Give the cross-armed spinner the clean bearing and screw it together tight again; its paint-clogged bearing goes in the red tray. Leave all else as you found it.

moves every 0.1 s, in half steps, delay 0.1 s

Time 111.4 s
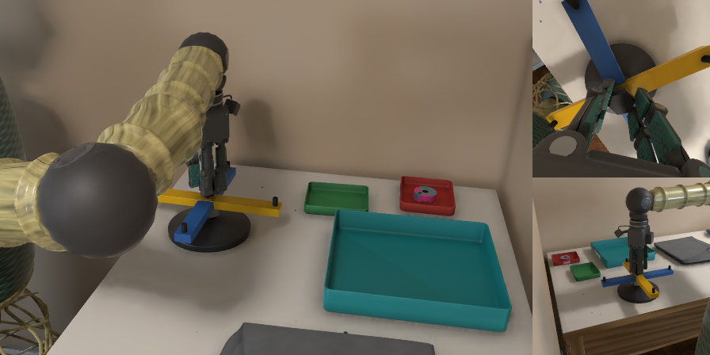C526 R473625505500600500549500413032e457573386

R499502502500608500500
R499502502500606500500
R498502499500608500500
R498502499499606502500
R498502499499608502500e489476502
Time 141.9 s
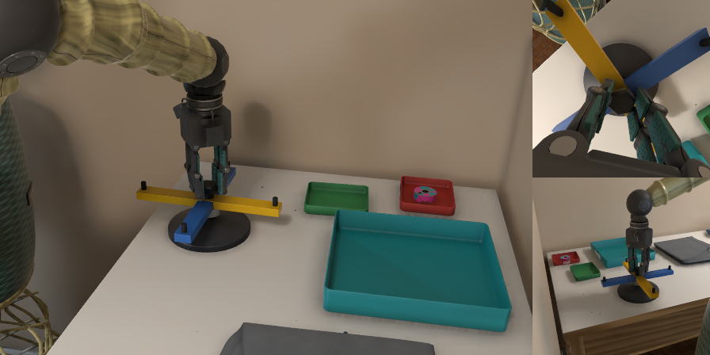C526 R473627505500600500593500538032e435529398

R500498500500540500500e490486508
R500498500500532500500
R500498500502522501500
R500498500500516500500
R500498500500512500500
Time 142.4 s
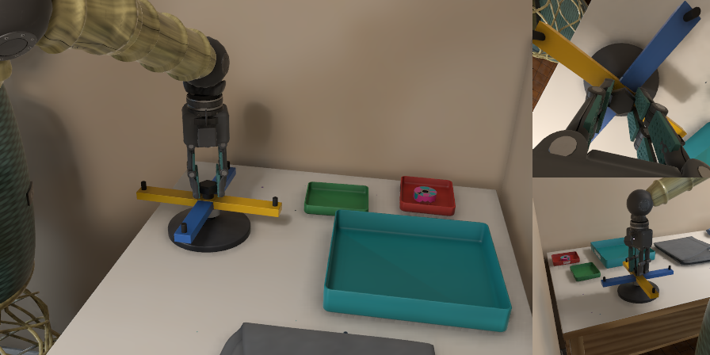C526 R473627505500600500599500513032e433526400

hold
hold
R500498500500508500518
hold
hold
hold
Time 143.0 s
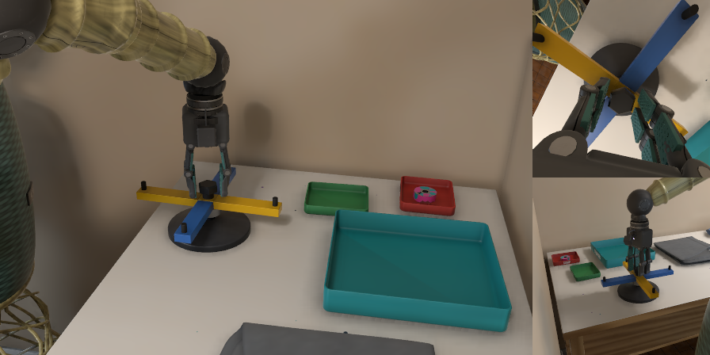C526 R473627504500600500599500511051e432525400

R499494502
R499480502
R499464502500496500515
R496448499500484500500
R488438497500474500526
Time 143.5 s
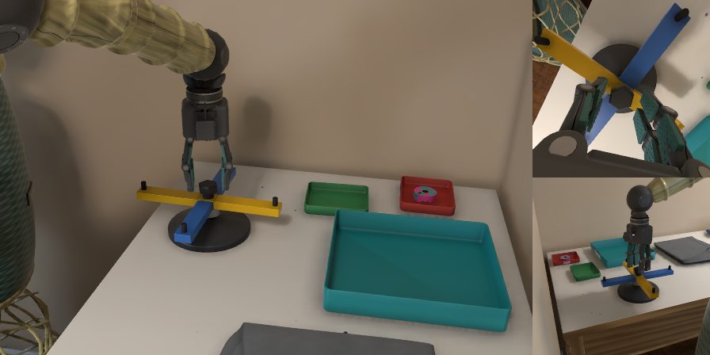C526 R473623505500600500599500510055e431524400

R475432490500472500500
R467438487500472500520
R467452487500472500500
R475466490499472502521
R482478495499470502500
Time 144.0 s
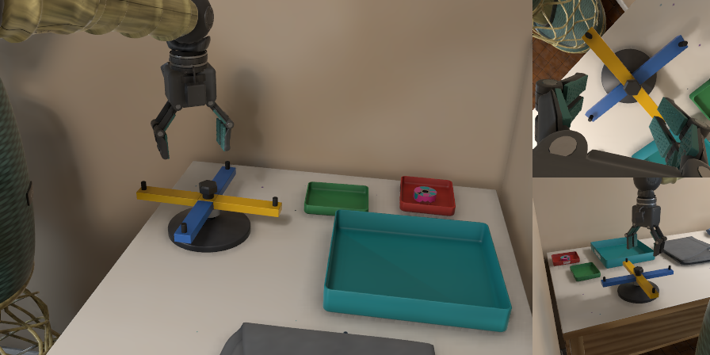C526 R466606502501600501594499535097e424525392

R489486498499476502500e506514487
hold
R500500500500498500500
hold
hold
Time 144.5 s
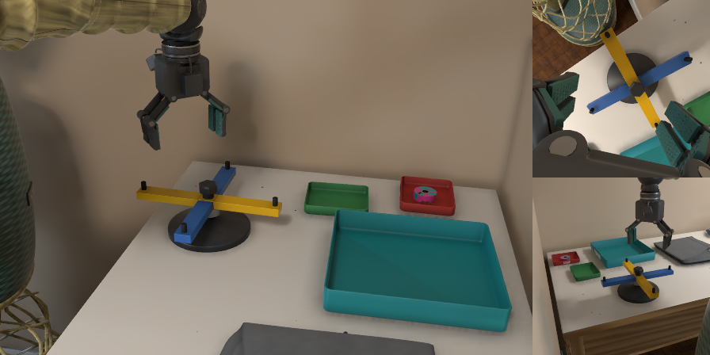C526 R464603501500600500587500550112e424527389

hold
hold
hold
hold
hold
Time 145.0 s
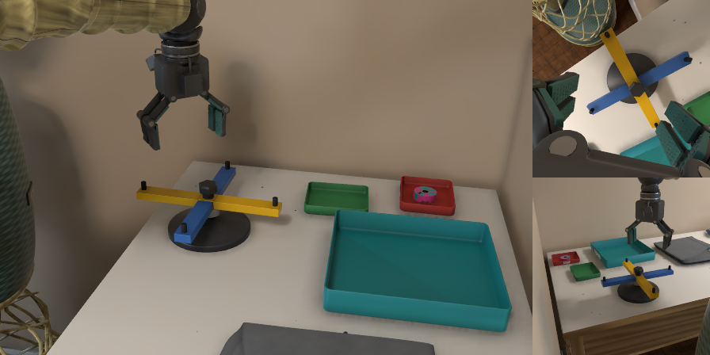C526 R464603501500600500587500550112e424527389

hold
hold
hold
hold
hold
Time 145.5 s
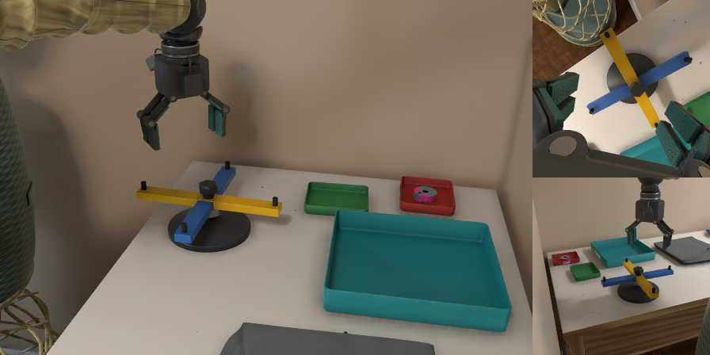C526 R464603501500600500587500550112e424527389

done
